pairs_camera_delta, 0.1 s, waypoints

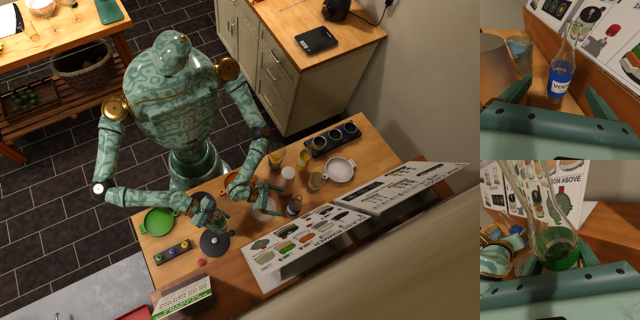R -67 257 1250, 86 49 14, -41 82 -40, 57. L 181 186 1371, 94 26 24, -14 90 -42, 102. Base. Camera 1444, 0 -44 -90

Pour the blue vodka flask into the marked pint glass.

R: position x=+0 y=-1 z=-1 grip=-10 | L: position x=+38 y=+13 z=+11 rotation rx=-0.6 ry=-0.1 rz=+0.0 grip=-12 | base forward=+0 left=+0 turn_left=+0.0
